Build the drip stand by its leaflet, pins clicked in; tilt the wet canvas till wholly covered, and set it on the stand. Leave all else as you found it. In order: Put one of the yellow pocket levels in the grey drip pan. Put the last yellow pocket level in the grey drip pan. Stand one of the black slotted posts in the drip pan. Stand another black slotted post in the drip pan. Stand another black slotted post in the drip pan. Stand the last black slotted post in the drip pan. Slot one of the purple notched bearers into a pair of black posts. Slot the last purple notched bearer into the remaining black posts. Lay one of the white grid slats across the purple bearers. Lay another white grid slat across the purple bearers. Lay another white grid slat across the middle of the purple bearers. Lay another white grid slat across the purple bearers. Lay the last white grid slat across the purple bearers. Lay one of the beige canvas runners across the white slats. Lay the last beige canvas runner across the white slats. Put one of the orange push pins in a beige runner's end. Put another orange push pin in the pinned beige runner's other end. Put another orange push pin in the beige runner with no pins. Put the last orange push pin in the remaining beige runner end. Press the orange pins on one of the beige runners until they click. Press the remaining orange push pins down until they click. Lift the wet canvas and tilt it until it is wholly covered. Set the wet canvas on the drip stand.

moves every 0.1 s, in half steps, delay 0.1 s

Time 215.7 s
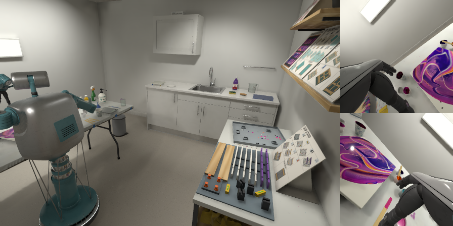C519 R220659677500600500403500525096t515488623i521606624m504606625e308643672 L177607586500600500597500475096t515512623i521394624m504394625e183590515

hold
R500494500 L500494500
R500482500e500484500 L502480500e506484499
R502464500e502466500 L504464499e510468500
R502450500500500502500e502454502 L504450499500500502500e515458501
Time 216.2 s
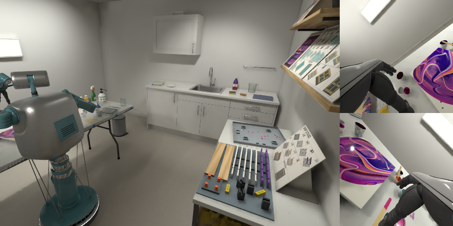C519 R220655677500600500403500525096t515488623i521606624m504606625e307640672 L177603586500600500597500475096t515512623i521394624m504394625e184586516

R502446500e499452504 L502446500e515460503
R498450500e499452504 L498450500e513462503
R500456500e500452502 L500456500e513464501
R500458500e502454502 L500460500e512466499
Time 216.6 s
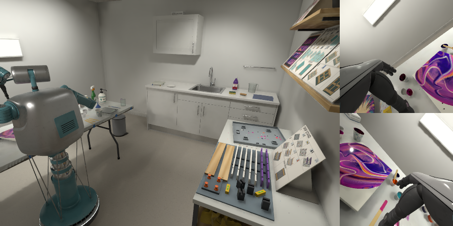C519 R220643677499600500403499525096t515488623i521606624m504606625e308630672 L177591585499600500597501475096t515512623i521394624m504394625e187578516

R500460500e502454502 L500460500e511466502
R500460500e500456502 L498462500e511468502
R500462500e500458502 L498462500e511468502
R498470500500500498500e500460500 L498468500e508472500
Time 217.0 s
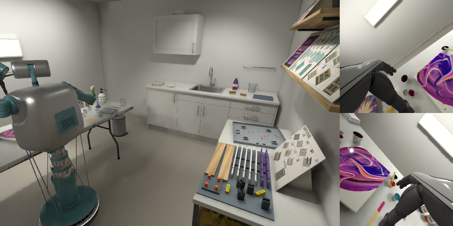C519 R220636677499600500403499525096t515488623i521606624m504606625e308620673 L177584586499600500597501475096t515512623i521394624m504394625e189571516

R498484500e503470497 L498484500500500498500e506482499
hold
hold
hold
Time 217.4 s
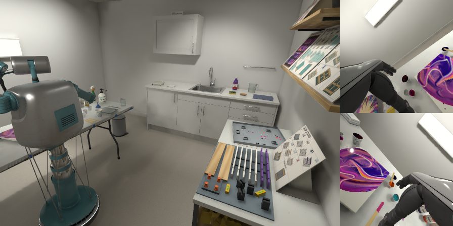C519 R220634677500600500403500525096t515488623i521606624m504606625e308617672 L177583586500600500597500475096t515512623i521394624m504394625e190569516

hold
hold
B499499498
B493495489
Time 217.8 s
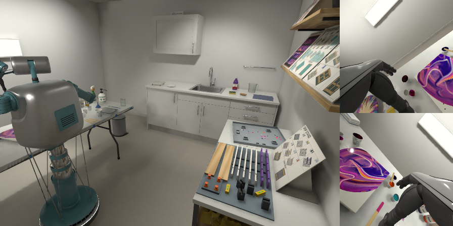C519 R220634677500600500403500525096t515488623i521606624m504606625e309617673 L177582586500600500597500475096t515512623i521394624m504394625e190569516

B482488475
B471480460
B462474447
B455470437
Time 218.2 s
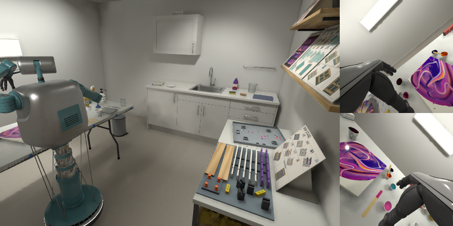C519 R248634689500600500407500536096t515488623i521606624m504606625e335616674 L195582603500600500593500464096t515512623i521394624m504394625e200569532

B451468431
B450468430
B452469432
B457472438
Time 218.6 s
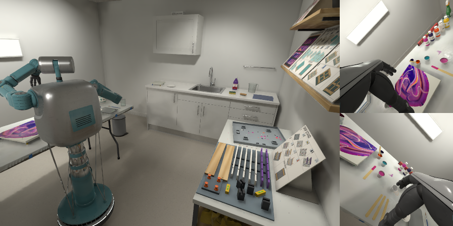C519 R303634702500600500416500554096t515488623i521606624m504606625e385617669 L233582629500600500584500446096t515512623i521394624m504394625e223569558

B464476448
B473482461
B483488476
L494502499 B494495490
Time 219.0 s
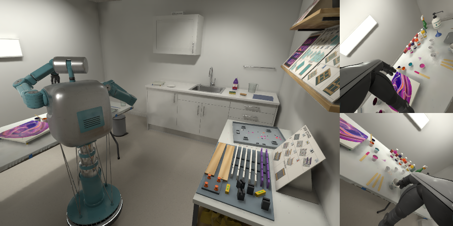C519 R337634703500600500423500564096t515488623i521606624m504606625e414617661 L258582639500600500577500436096t515512623i521394624m504394625e239569571

B499496492
B499490482
B496481468
B494473455
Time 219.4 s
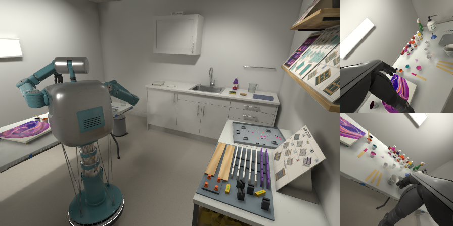C519 R347634706500600500427500568096t515488623i521606624m504606625e423616659 L265582646501600500573500432096t515512623i521394624m504394625e243569580

B492467445
B491463437
B490460431
B489458427
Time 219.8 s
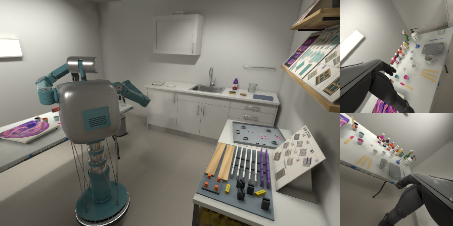C519 R388634712500600500441500581096t515488623i521606624m504606625e454617652 L296582669500600500559500419096t515512623i521394624m504394625e262569607

B489457425
B489457425
B489458427
B490461432
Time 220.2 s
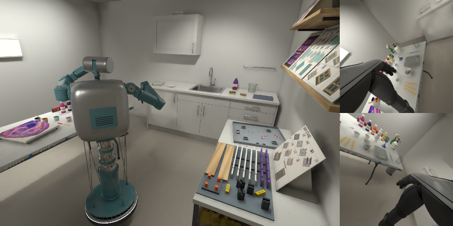C519 R438634708500600500461500592096t515488623i521606624m504606625e488617635 L339582687500600500539500408096t515512623i521394624m504394625e292569634

B492466440
B493471449
B495477460
B496483472
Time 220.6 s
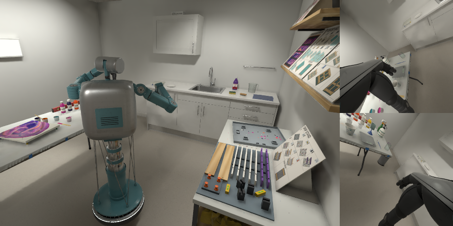C519 R472634699500600500476500597096t515488623i521606624m504606625e510617618 L372582693500600500524500403096t515512623i521394624m504394625e316569649

B498491484
B500496493
B503496490
B506491479
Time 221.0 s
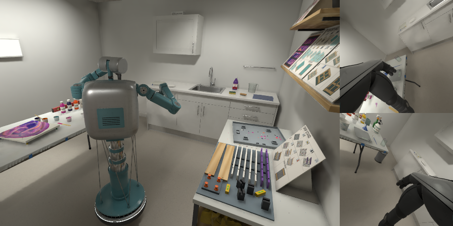C519 R479633696500600500480500598096t515488623i521606624m504606625e514617614 L378582694500600500520500402096t515512623i521394624m504394625e322569653

B509484466
B511478455
B513473445
B515470437
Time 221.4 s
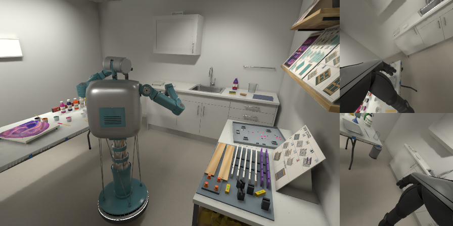C519 R502634690500600500493500600096t515488623i521606624m504606625e526617604 L402582702500600500507500400096t515512623i521394624m504394625e340569667

B516467431
B517465427
B518464424
B518464423
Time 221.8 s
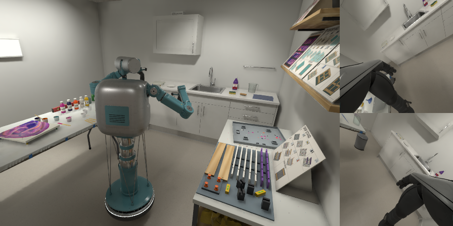C519 R538634673500600500515500599096t515488623i521606624m504606625e542617585 L443582707500600500485500401096t515512623i521394624m504394625e375569687

B517464424
B516465428
B515468433
B514472440
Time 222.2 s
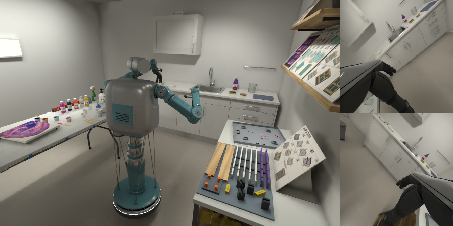C519 R570634649500600500536500593096t515488623i521606624m504606625e554617562 L484582702500600500464500407096t515512623i521394624m504394625e413569698

B512476448
B510481459
B508486470
B505492482
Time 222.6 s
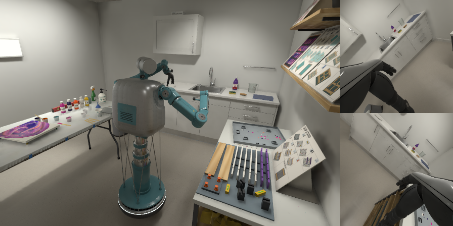C519 R586634631500600500549500587096t515488623i521606624m504606625e559617547 L509582695500600500451500413096t515512623i521394624m504394625e437569701

B502497492
B504498492
B510496481
B517492468
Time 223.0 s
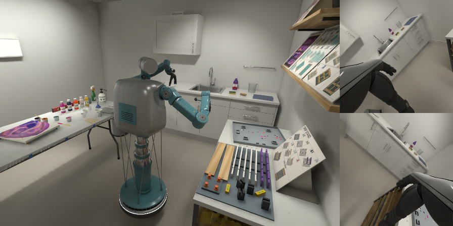C519 R589633626500600500552500585096t515488623i521606624m504606625e559617544 L515582694500600500448500415096t515512623i521394624m504394625e443569702

B524488456
B529485446
B533483437
B536482430
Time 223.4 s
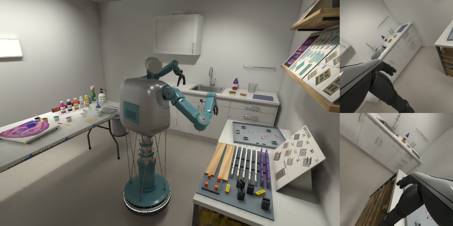C519 R603634611500600500564500577096t515488623i521606624m504606625e561617533 L539582690500600500436500423096t515512623i521394624m504394625e471569708

B538480426
B539479425
B539479425
B538481428
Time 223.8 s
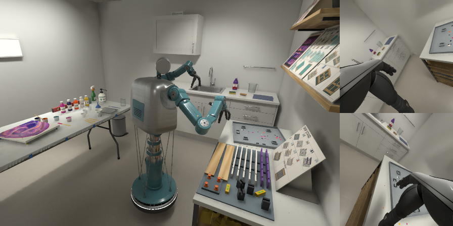C519 R621634581500600500582500558096t515488623i521606624m504606625e560617518 L579582673500600500418500442096t515512623i521394624m504394625e512569709

B535482432
B531484439
B527486448
B522489459
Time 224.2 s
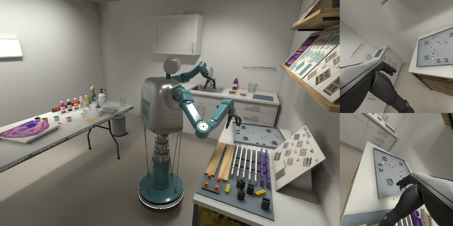C519 R627634560500600500590500544096t515488623i521606624m504606625e557617506 L601582658500600500410500456096t515512623i521394624m504394625e546569702

B516493471
B509496483
B505499492
B510499488
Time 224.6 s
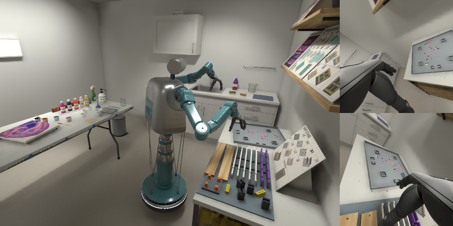C519 R629634552500600500592500538096t515488623i521606624m504606625e555617503 L608582651500600500408500462096t515512623i521394624m504394625e556569699

B522497474
B535493458
B546491445
B554489436
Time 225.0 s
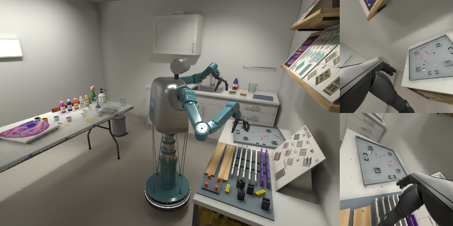C519 R635634540500600500596500528096t515488623i521606624m504606625e556617499 L625582641500600500404500472096t515512623i521394624m504394625e579569694

B558488430
B559488430
B556488433
B550490440
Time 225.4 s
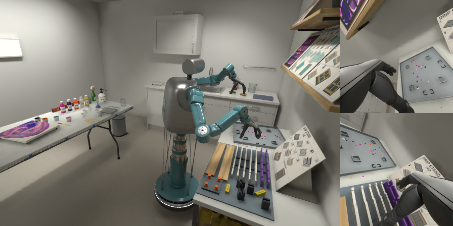C519 R642634517500600500600500507096t515488623i521606624m504606625e556617493 L654583617500600500400500493096t515512623i521394624m504394625e620569679

B541492450
B530494463
B517497478
hold
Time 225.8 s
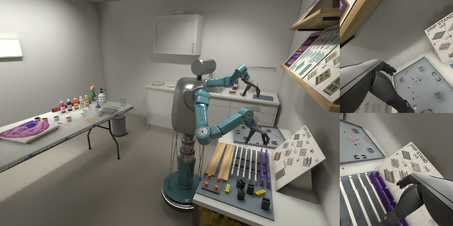C519 R644634502500600500600500495096t515488623i521606624m504606625e556617490 L668583600499600500400499505096t515512623i521394624m504394625e641569666

hold
hold
hold
hold
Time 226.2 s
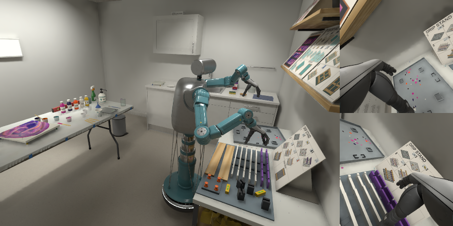C519 R643634503500600500600500495096t515488623i521606624m504606625e555616490 L667582601500600500400500505096t515512623i521394624m504394625e641569667

hold
hold
R495500497500502500500t500504501i500496501m500496500 Lt500496501i500504501m500504500
R491500490500506500500t500510501i500490501m500490500 Lm500505500
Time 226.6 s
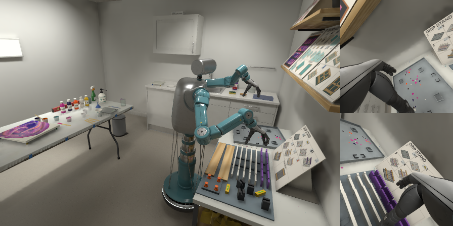C519 R643634503500600500600500495096t515489623i521605625m504605625e555617490 L667582601500600500400500505096t515511623i521395625m504395625e641569667

R476500477500514500500t500510501i500488501m500488500 Li500505501m500505500
R461500462500522500500t500512500i500488500m500488500 Lt500493500i500506500m500505500
R446500443500532500500t500512500i500489500m500488500 Lm500505500
R440502425500540500500t500512500i500489500m500488500 Lt500495500i500504500m500505500
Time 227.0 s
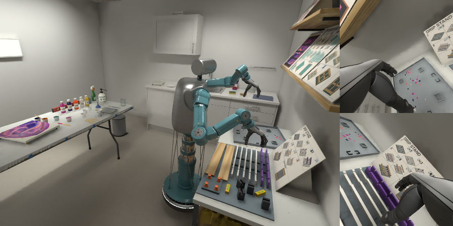C519 R636634495500600500598500480071t515504624i521589626m504590625e549620493 L667582601500600500400500505086t516503624i521404625m504401625e641569667

R442502417500546500500t500513500i500489500m500488500 L501504504t500495500i500505500m500505500
R449500411498548502500t500512500i500489500m500488500 L501510512500502500500t500494500i500505500m500505500e501496524
R461500408498548502500t500510500i500488500m500488500 L503528532500506500500t500494500i500505500m500505500e503498551
R470500404498548500500t500509500i500493500m500489500 L509544555500510500500t500494500i500505500m500505500e501502586
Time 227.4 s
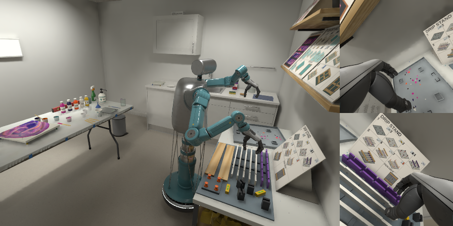C519 R625634477500600500586500449042t515518624i521575626m504575625e543623496 L667585604500600500400500507074t516497624i521409625m504408625e641568672

R480504404500548500500t500508500i500494500m500495500 L513566583500516500500t500494500i500505500m500505500e493506623
R490508402498546500500t500503500m500497500 L514580606500520500500t500494500i500505500m500505500e478510649
R504526399498546500500t500499500i500498500 L513588620500524502500t500495500i500505500m500505500e465538652
R513546396498546500500t500503499i500496499m500497499 L513588622498524502500t500495500i500505500m500505500e450562643
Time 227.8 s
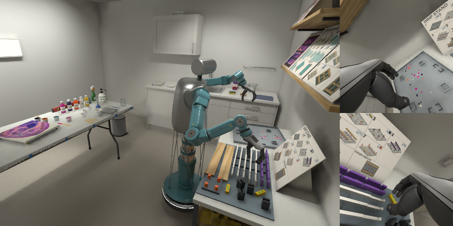C519 R623636457500600501564500424031t515523625i521569626m504569625e545622495 L670600624500600500402500521061t516491624i521415625m504414625e637572699

R521568401498544500500t500502500i500499500m500499500 L514588614498522502500t500495500i500505500m500505500e442572622
R525580410498540500500t500504499i500497499 L511584602500520500500i500505500m500505500
R521580432498530500500t500500501i500501500 L508574578502514500500t500496500i500505500m500505500
R516568455496520499500 L506558552500510500500t500496500i500505500m500505500
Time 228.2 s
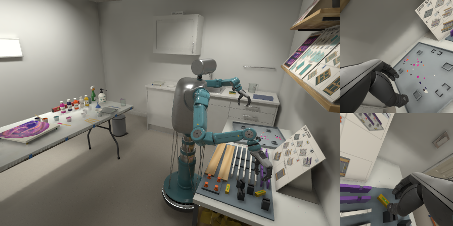C519 R627651439500600501541501409026t515526624i521567625m504568625e554621493 L672618645500600500406500534050t516486624i521421625m504420625e625585721

R511544477t500499500 L504536526t500496500i500505500m500505500
R506524490 L503518512500502500500t500496500i500505500m500505500
R503508497500500500500 Lt500497500i500505500m500505500
L500502500t500496500i500505500m500505500
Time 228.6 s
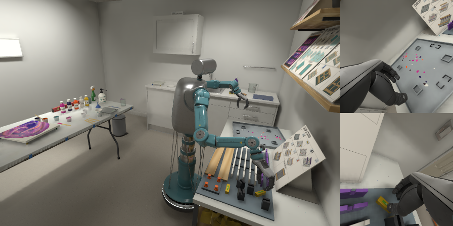C519 R628658436500600500537500407028t515525624i521568625m504568625e556622494 L672623648500600500407500537039t516481624i521427625m504426625e622587725

R500500500 Li500505500m500505500
Lt500496500i500505500m500505500
L500500500t500496500i500505500m500505500
Lt500496500i500505500m500505500
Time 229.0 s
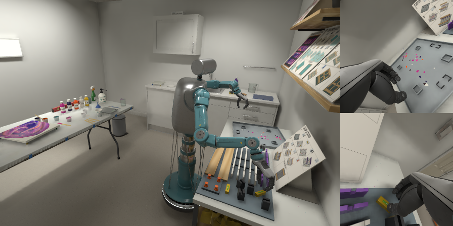C519 R628658436500600500537500407028t515525624i521568625m504568625e556622494 L672623648500600500407500537029t516477624i521434625m504432625e622587725

Lt500496500i500505500m500505500
Lt500496500i500505500m500505500
Lt499496500i500505500m500505500
Lt499496500i500506500m500505500
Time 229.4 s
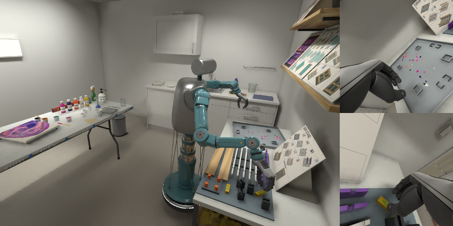C519 R628658436500600500537500407028t515525624i521568625m504568625e556622494 L673623648500600500407500537018t515473624i521440626m504438625e622587725

Lt500495500i500506500m500505500
Lt500495500i500506500m500505500
Lt500495500i500506500m500505500
Lt500495500m500505500
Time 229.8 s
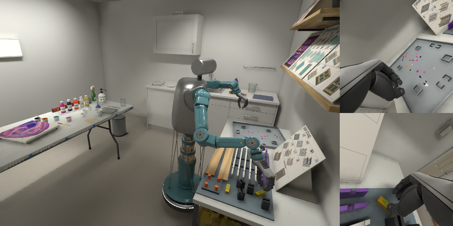C519 R628658436500600500537500407028t515525624i521568625m504568625e556622494 L673623648500600500407500537006t515467624i521446626m504444626e622587725

Lt500495500m500505500
R500508500 Lt500495500i500502499
R498520500 Lt500495500
R498532500 Lt500495500
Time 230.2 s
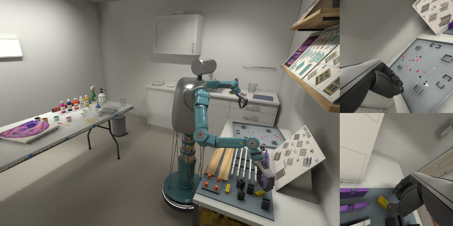C519 R628659436500600500537500407028t515525624i521568625m504568625e556623494 L673623648500600500407500537000t515462625i521449625m504449626e622587725

R498540500 Lt500498499i500501499m500501499
R500540500 Lt500494498i500504499m500502499
R500534500 Lt501490496i499508497m500503498
R500522500 Lt501487495i499510496m500504498
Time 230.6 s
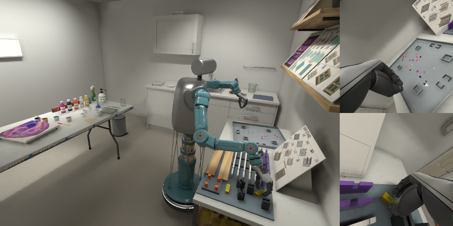C519 R628667436500600500537500407028t515525624i521568625m504568625e556625496 L673623648500600500407500536000t515459624i521450625m504450625e622587725

R500510500
R500502500
Lt502489496i499508497
hold
Rt500503500i500498500m500496500
Rt500504500i500496500m500495500
Rt500504500m500495500
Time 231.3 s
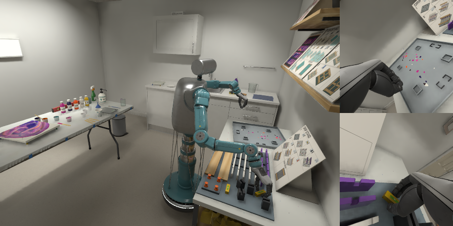C519 R628668436500600500537500407023t515527624i521566625m504565625e556626496 L673623648500600500407500537000t514458623i521450625m504451624e622587725

Rt500504500i500496500m500495500
Rt500503500i500496500m500495500
Rt500503500i500496500m500495500
Rt500499500i500496500m500500499
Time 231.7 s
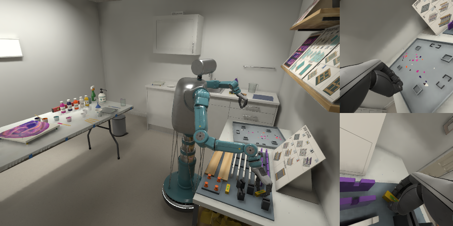C519 R628668436500600500537500407016t515530624i521562625m504561626e556626496 L673623648500600500407500537000t514458623i521450625m504451624e622587725

R500494500i500496500
R500482500t500503499i500499499m500497499
R500456500t501510498i500497499m500495499
R500434500498498500500t501515497i500495498m500494499
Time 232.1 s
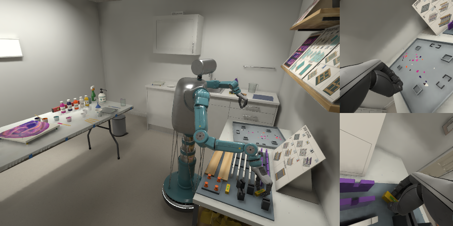C519 R628666436500600500537500407016t515529624i521560625m504560625e556625495 L673623648500600500407500537000t514458623i521450625m504451624e622587725

R503426505498496500500t501514496i500493498
R507432515500492500500i499492497m500494498
R515454531502484500500e491484490
R524476550502474500500
